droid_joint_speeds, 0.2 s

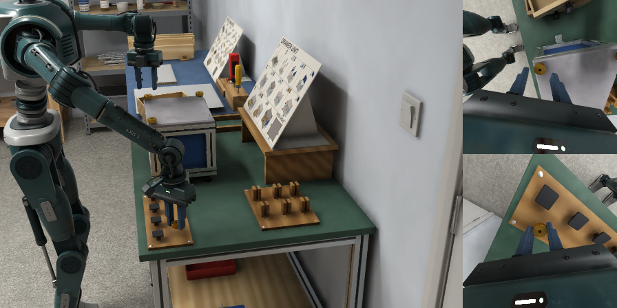R joints 74 69 -113 60 106 -55 119, 407 -591 862, 0 0 -100, -73 68 0, 27. L joints 83 7 -80 99 85 -101 157, 375 -45 1090, -1 1 -100, 92 -40 -1, 44. Torso joints 505. Base. Camera 318 -1897 1641, 17 90 -41, 98 -19 -2

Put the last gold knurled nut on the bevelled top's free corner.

[0.47, 0.14, -0.20, 0.43, -0.23, -0.19, -0.80, 1.00, 0.00, 0.00, 0.00, -0.01, 0.00, 0.00, -0.01, 0.60, 0.001, 0.000, 0.000, 0.00]
